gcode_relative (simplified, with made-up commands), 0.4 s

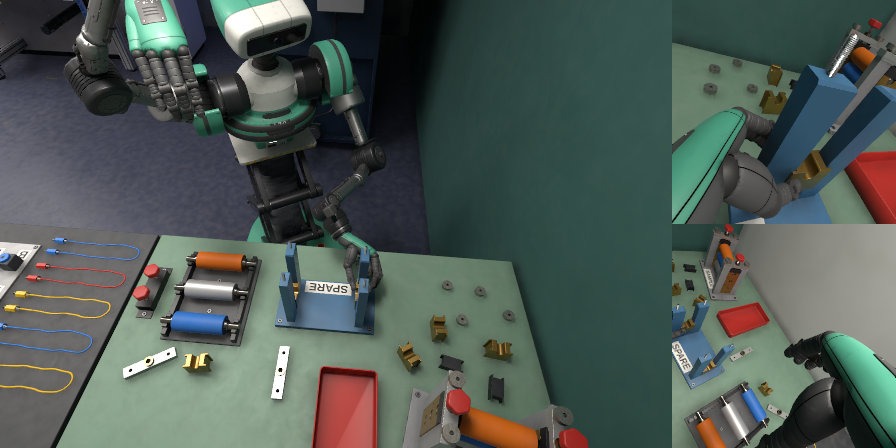R 444 -224 536, 0 0 -100, 100 0 0, 96, tips 15 -12 123, 21 106 124, 4 106 125, -13 107 122, -28 104 102. L 674 14 85, 76 -42 -50, -49 -87 -1, 21, tips 15 -30 124, 23 -66 125, 6 -66 125, -10 -43 56, -22 -42 51. Base. Camera 1023 -222 849, -57 27 -78, 41 91 1

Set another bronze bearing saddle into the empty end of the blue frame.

T2 G91 G1 X0.1 Y-0.3 Z-19.4 A0.0 B0.0 C0.0 S6.0
